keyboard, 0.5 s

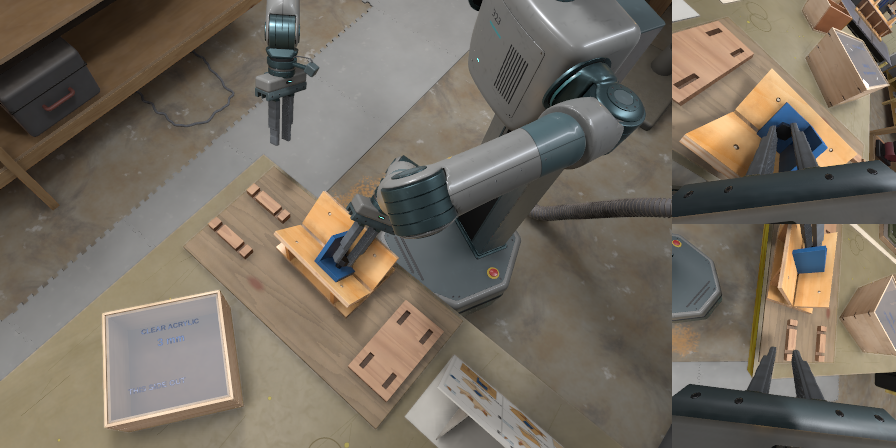R -124 1069 753, -6 87 -49, -64 -41 -64, 29. L 38 1154 459, -50 71 -49, -83 -56 5, 26. Base. Camera 1254, 1 90 43, 100 -2 0

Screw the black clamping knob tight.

L> d1 f1 s1 z15
